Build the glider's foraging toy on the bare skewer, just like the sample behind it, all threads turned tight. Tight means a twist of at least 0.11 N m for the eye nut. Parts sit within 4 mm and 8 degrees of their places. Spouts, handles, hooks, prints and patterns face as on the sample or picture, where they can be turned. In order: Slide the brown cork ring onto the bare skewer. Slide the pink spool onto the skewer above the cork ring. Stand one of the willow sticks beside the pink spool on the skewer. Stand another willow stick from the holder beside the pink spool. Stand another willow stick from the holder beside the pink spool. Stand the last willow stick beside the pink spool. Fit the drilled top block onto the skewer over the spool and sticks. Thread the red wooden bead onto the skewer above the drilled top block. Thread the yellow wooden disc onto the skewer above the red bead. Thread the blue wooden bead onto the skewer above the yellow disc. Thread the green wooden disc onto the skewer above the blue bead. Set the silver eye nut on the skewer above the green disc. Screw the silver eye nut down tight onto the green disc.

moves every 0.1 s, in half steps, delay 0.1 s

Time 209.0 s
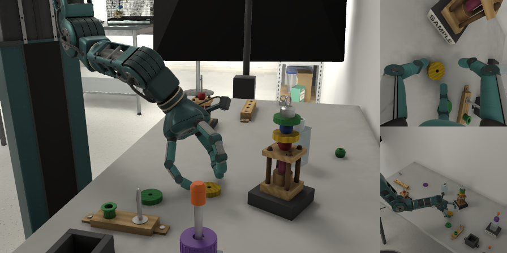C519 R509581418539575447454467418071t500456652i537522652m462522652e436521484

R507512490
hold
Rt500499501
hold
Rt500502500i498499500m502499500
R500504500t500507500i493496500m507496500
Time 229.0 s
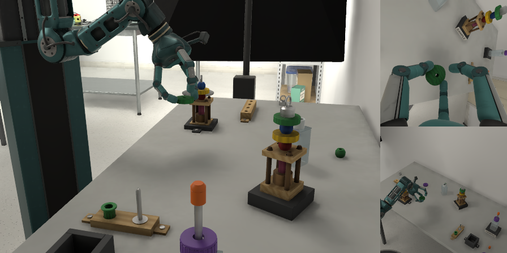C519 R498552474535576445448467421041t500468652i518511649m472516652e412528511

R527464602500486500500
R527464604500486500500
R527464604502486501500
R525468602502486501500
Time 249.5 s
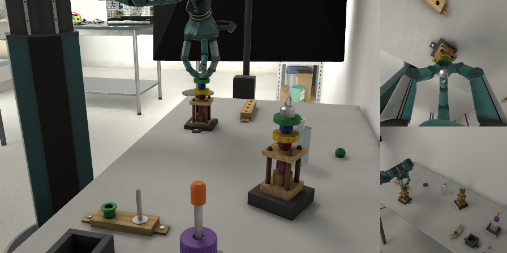C519 R508549520501600499479500402019t500485652i516509652m483510652e443489528

Ri486494493
R500500500500502500500i487494493
R500500500500504500500i487494493
R500500500500514500500i487494493
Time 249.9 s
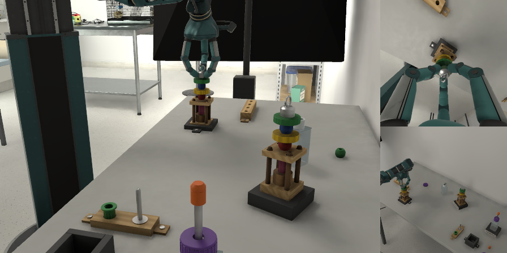C519 R508549520501600499479500402019t500485652i516509652m483510652e443489528

R501500498500538500500i487495493
R501502498500566500500i487495493
R499502498500590500500i487495494
R498502499500604500500i487495494
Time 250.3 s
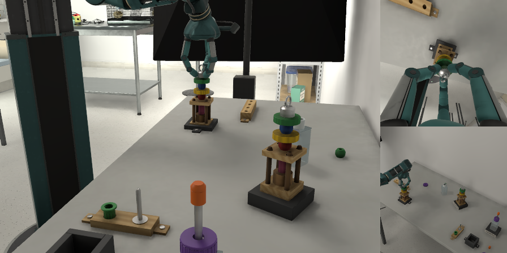C519 R508550520500600499448500415019t500484652i516509651m483510652e439492530

R498502499500612500500i487495494
R498502499500612500500i487495494
R498502499500612500500i486495494
R500502500500596500500i486495494
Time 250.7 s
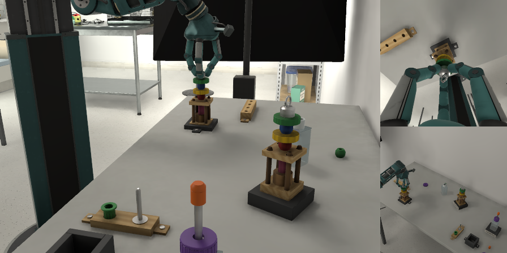C519 R508550519500600500403500476019t500484652i516509652m483510652e429499536

R500502500498556499500i486495494
R500502500498520499500i486495493
R499502502500504500500i486495493
Ri486495493
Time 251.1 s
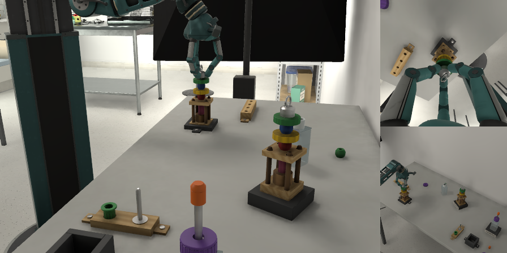C519 R508550519500600499401500511019t500484652i516509652m484510652e427500539

Ri486495493
Ri487495494
R498502499500498500500t500506498i492497497m508495497
R498502499499496502500t500501500i499500500m501500500
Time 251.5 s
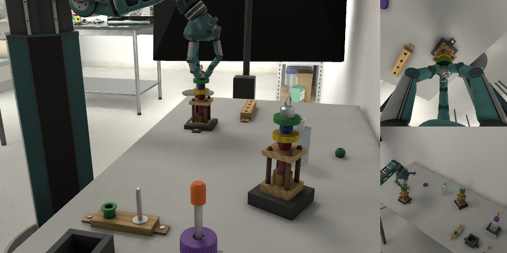C519 R508550519500600500401500511019t500484652i516509652m483510652e427500539

R498502499499484502500t500499500i501500500m499500500
R500502500500460500500t500499500i501501500m499501500
R500500500500436500500t500498499i501501499m498501499
R500498500500416500500t500498499i502501499
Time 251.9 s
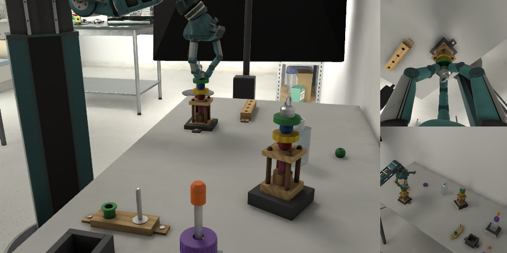C519 R507550519500600499400500492023t500482653i518510652m482510652e427500538

R501498498500404500500t500497500i503501500m497501500
R501498498502398501500t500498500i501501500m499501500
R502498499502398501500i499500500m501500500
R502498499501398498500t500498500i500500501m501500501
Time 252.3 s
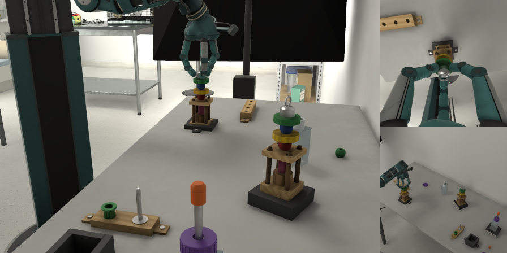C519 R507550519500600499427499431028t500479652i520511652m480512652e432497533

R500500500501398498500t500498500m500500501
R500500500500398500500t500498500
R501498498500398500500
R502498501500400500500
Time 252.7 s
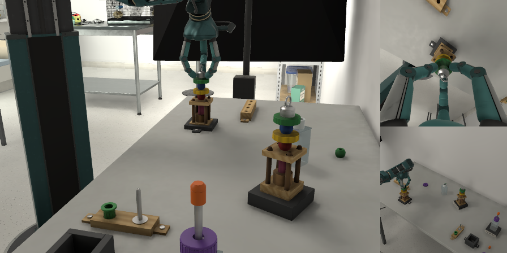C519 R507550519501600499491499400029t500477652i520511653m480511653e443489528

R502500501500400500500
R502500501500402500500
R500498500502420501500
R499498502501456502500
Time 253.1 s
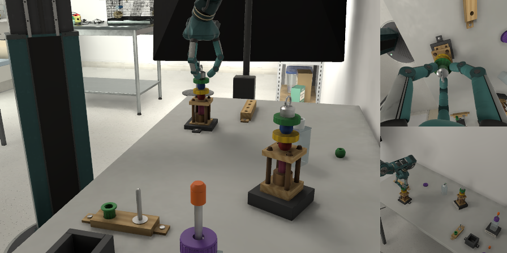C519 R508550519501600500557499418030t500477652i520511653m480511653e455476526

R498500501499486502500
hold
hold
hold
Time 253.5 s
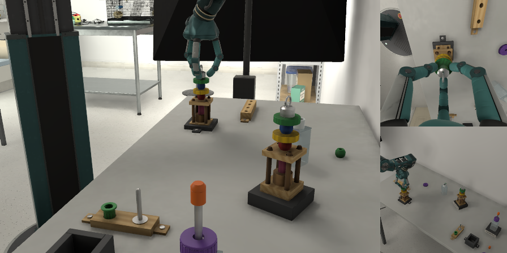C519 R507549519500600500567500426030t500477652i520511653m480511653e460471526

R502500501500502500500t500501500i499499500m501499500
R502500501500504500500t500505500i495497500m505497500
R500500500501504498500
R500500500501506498500t500505500i495497500m505497500
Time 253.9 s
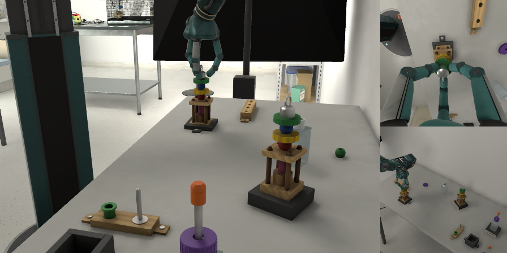C519 R508549520500600500565500424024t500479653i518510653m482510653e460471526

R500500500500512500500t500499500i495497500m500500499
R500500500500524500500t500503498i497498498m505497497
R500502500500550500500t500508496i492495495m510494494
R500502500500576500500t500510496i491495494m512493494
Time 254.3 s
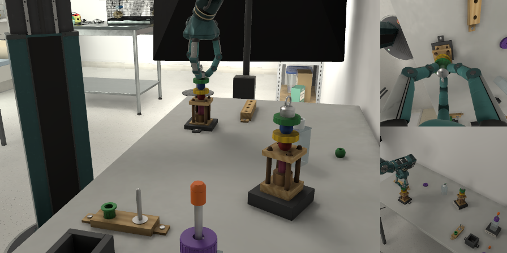C519 R508549520501600500555500417021t500480652i515509653m483510653e458474526

R498500499500596500500m511493495
R498500499500606500500m512493495
R498500499500612500500
R499500502500612500500t500510496i490494495m513492494
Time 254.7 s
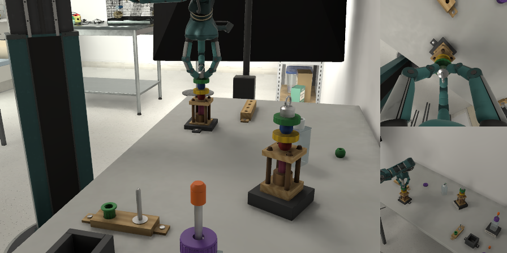C519 R508550519500600499490499401020t500481652i514508652m484509652e446486527

R499502502500612500500i488493494m514491493
R499502502500612500500t500511495i487493493m514491492
R500502500500612500500m514491492
R499502502500612500500m514491492
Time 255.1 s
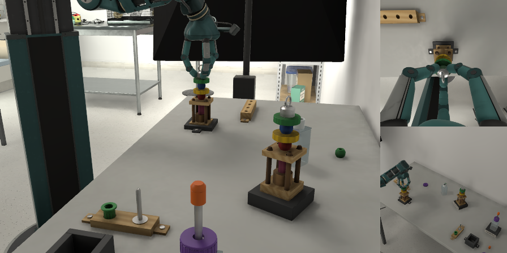C519 R507550519499600499422499438019t500482652i514508652m484509652e434496532

R499500502498610499500
R501500502498602499500
R502500501499566498500
R502500501
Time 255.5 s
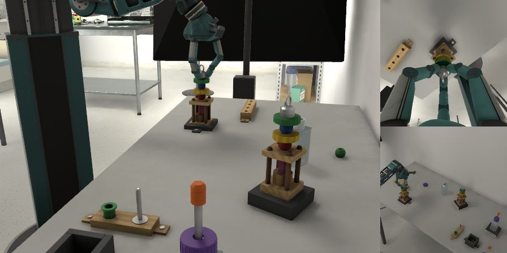C519 R507550519499600499400499506019t500482652i514508652m484509652e427500538

R500500500500504500500
hold
hold
hold
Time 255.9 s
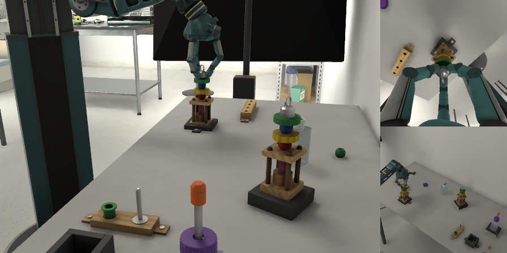C519 R508550519500600499401500511019t500481652i514508652m484509652e427500539

R500500500500496500500t500508497i490494495m510493495
R500502500500490500500t500503499i497498499m504498499
R500500500500470500500t500499500i501500500m499500500
R500500500500448500500t500499500i501501500
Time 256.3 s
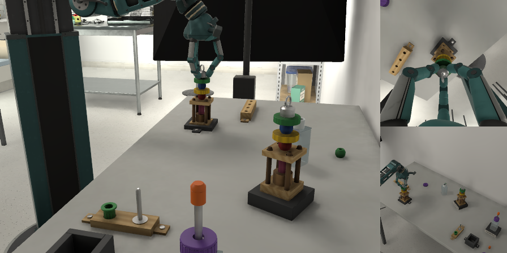C519 R508550519500600499400500506021t500481652i515509652m483510653e427500539

R500500500500424500500t500498500i501501500m499501500
R500500500502408501500t500498499i502501499m498501499
R500500500502398501500t500498499
R501498498500398500500t500499500
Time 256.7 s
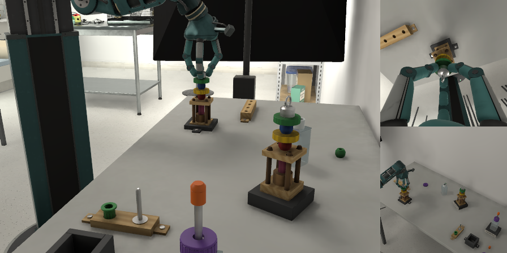C519 R507550520500600499412499452025t500478652i517510652m482511652e430499535

R501498498501398498500
R502498499501398498500
R502500501500398500500
R500500500500398500500
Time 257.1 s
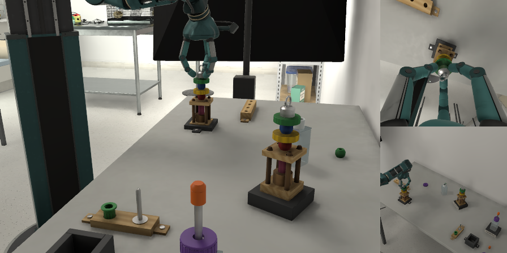C519 R507549519501600499466500406027t500478652i518510652m481511652e439492529

R500500500500398500500i502501501
R500498500500400500500m499500501
R502498501500400500500t500499500
R500498500500408500500
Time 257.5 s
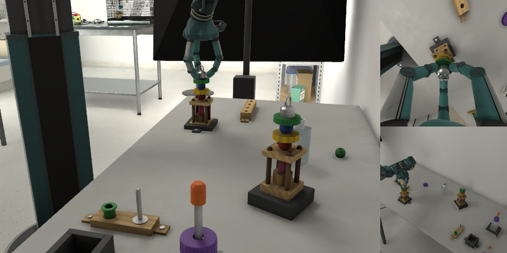C519 R507550519501600500537499407029t500478652i519511652m480512652e451481526

R499498502502442501500
R499500502501476502500
R500500500
hold
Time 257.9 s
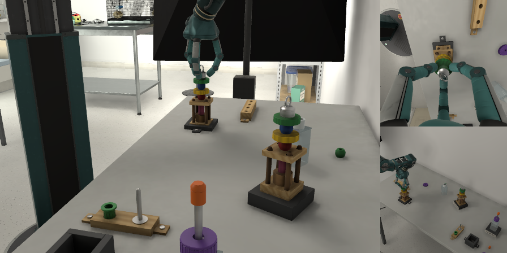C519 R507549520500600501567500426030t500477652i519511652m480512653e459471526

hold
R500500500498502499500t500504500i496498500m505497500
R500500500498504499500t500505500
R500500500500506500500i496497500m505497500
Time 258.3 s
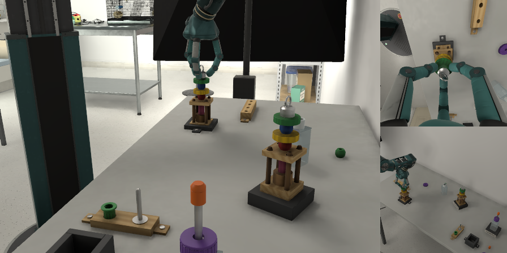C519 R507549519500600500566500425026t500479652i518510653m482511653e459471526

R500500500500506500500t500505500i495497500m501499499
R500500500500512500500t500502499i496498498m505497497
R500502500500524500500t500506497i491495495m510494495
R501502498500550500500t500507496i490495494m512493494
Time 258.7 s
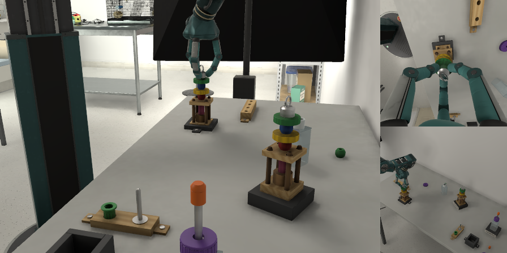C519 R507549520500600500561500421022t500481653i516509653m483510653e458473526

R500500500501576498500
R498502499501596498500
R498502499500606500500t500508496i490495495m512493494
R498502499500610500500t500509496i489494494m513492493
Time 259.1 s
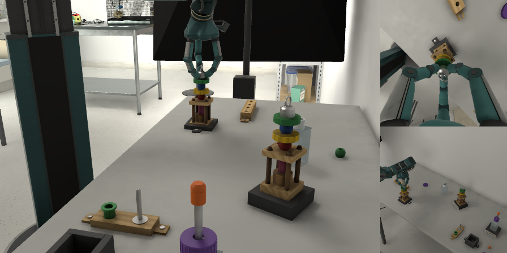C519 R507550519501600499509499400020t500481652i515509652m484509652e449483526

R499502502500612500500t500510495i488493493m515491492
R499502502500612500500
R500502500500612500500t500510496
R500500500500612500500i488493494m514491493
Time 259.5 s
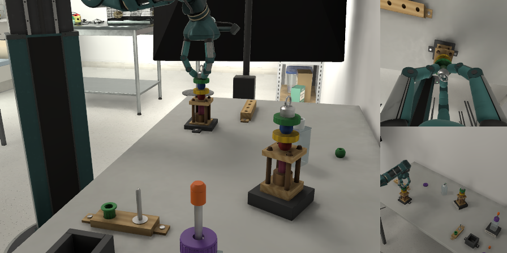C519 R507550519500600499435499424020t500482652i515509652m484509652e437494530

R499500502500612500500
R499502502500610500500
R501502502499600498500
R501500502499566498500
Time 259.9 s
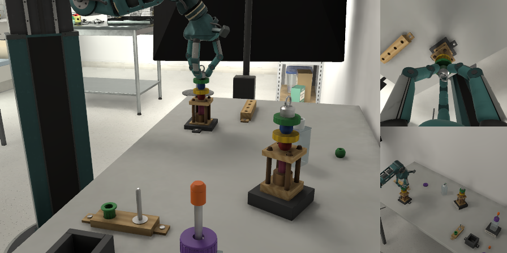C519 R507550519499600500400499492020t500482652i515509652m484509652e428499537

hold
Rt500508496i490494495m512492494
Rt500507497i492496496m510493495
Rm510493495
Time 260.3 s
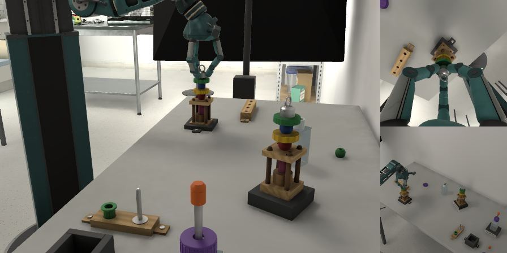C519 R507550520500600499401500511020t500482652i515509652m484509652e427500539

Rt500504498i495497497m506496497
R500502500500496500500t500501500i499499500m501499500
R500502500500486500500t500499500i501500500m499500500
R500500500500464500500t500499500m499501500
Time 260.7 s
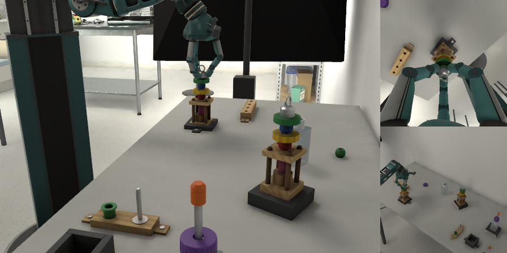C519 R507550520500600499400500509022t500481652i516509652m483510653e427500539

R500500500499440502500t500498500i501501500m498501500
R501500498499416502500t500498500i501501500m498501500
R501498498502404501500
R500498500502398499500
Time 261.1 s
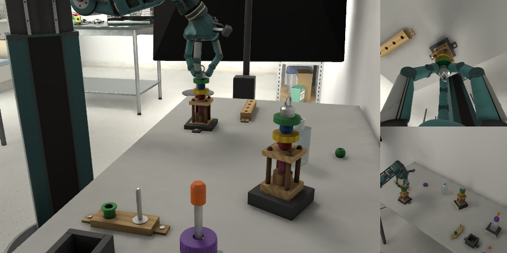C519 R507550520499600499407499463026t500479652i518510652m481511653e429499536

R500498500501398498500i501501500m499501500
R502498499500398500500t500499500
R502498499500400500500
R502500499500398500500i501501500
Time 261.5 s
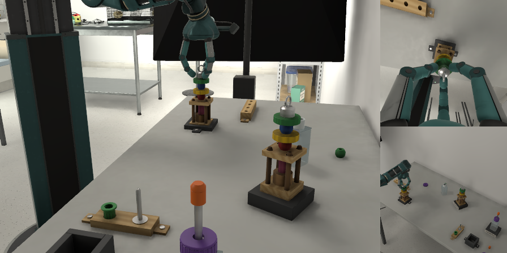C519 R507549520500600499455499411028t500478652i519511652m480511653e437494530

R500500500500398500500
R500498500500398500500
R500500500502400501500
R502500501502400501500
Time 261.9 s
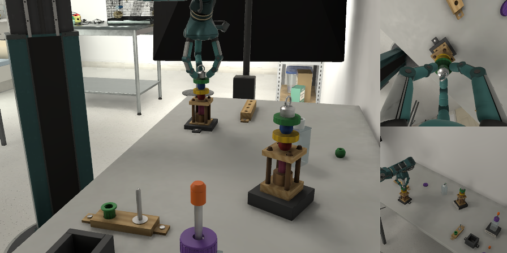C519 R507550519501600499525499403029t500477652i520511652m480512653e449483527

R500498500500418500500
R499498502500452500500
hold
hold
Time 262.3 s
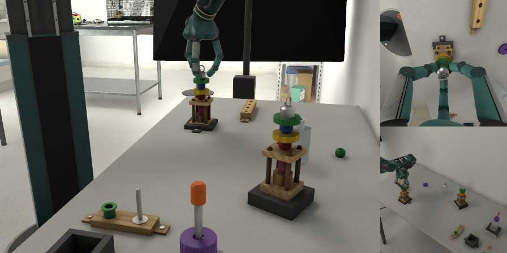C519 R507549520501600500567500425029t500477652i520511653m480512653e459472526

hold
R500500500500502500500t500504500i496498500m505497500
R500500500500504500500
R500502500500504500500t500505500i496497500m505497500
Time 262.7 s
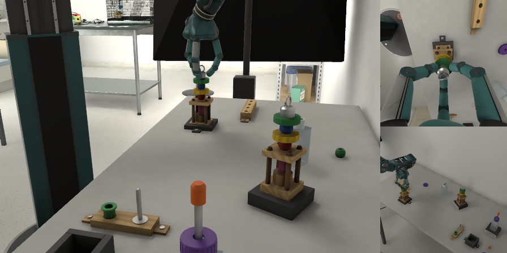C519 R507549520501600500566500425026t500479652i518511653m482510653e459472526

R500502500500506500500t500499500i495497500m501499499
R500500500500512500500t500501500i499499500m503498499
R500500500500524500500t500505498i494497497m508495496
R500500500500550500500t500510496i490494494m513493494
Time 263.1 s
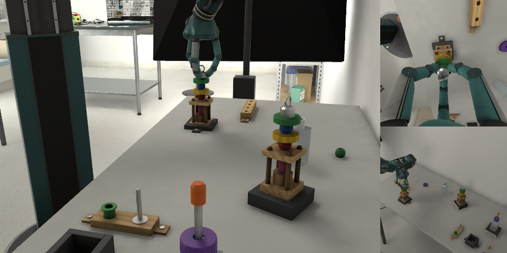C519 R507549520501600500561500421022t500480653i516509653m483510653e458473526

R500500500500576500500t500508496m511493494
R500500500500596500500
R498500499500606500500m511494494
R498500499500612500500t500508497
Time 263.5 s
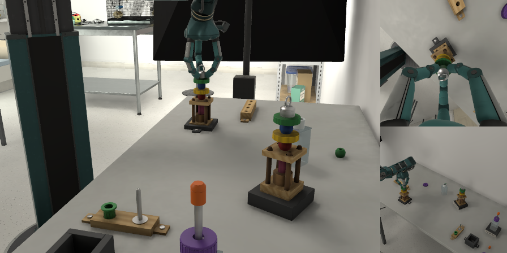C519 R508550519500600499509499400019t500481652i515509652m485509652e450482526

R498500501500612500500t500509496i489494494m512493493
R499500502500610500500t500510496i488493493m514492493
R499500502500610500500i487493493
R500500500500612500500
